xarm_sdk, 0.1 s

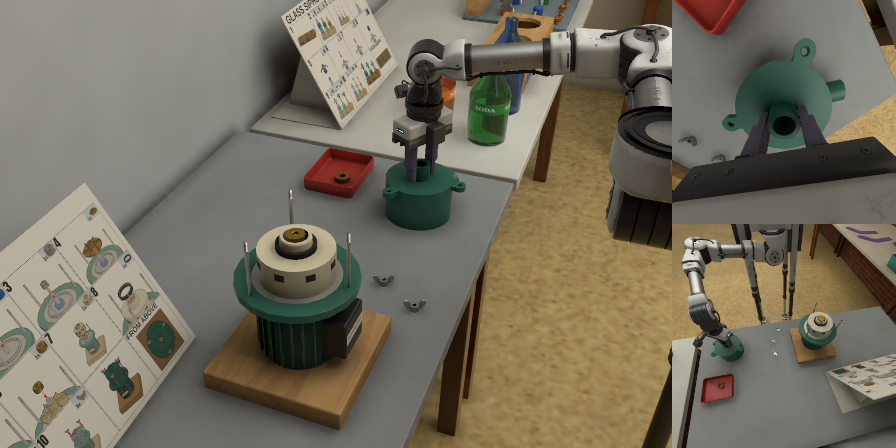R 642 -318 96, 0 -1 -100, -49 -87 1, 38. Base. Camera 296 899 845, 33 -75 -57, -92 -39 -1
arm.set_servo_cartesian([642.3, -318.4, 95.6, 179.3, -0.4, -29.2])
arm.set_gripper_position(296)
base.move(0.0, 0.0, 0.0)

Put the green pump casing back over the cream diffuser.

arm.set_servo_cartesian([642.3, -318.4, 95.6, 179.4, -0.4, -29.2])
arm.set_gripper_position(2)
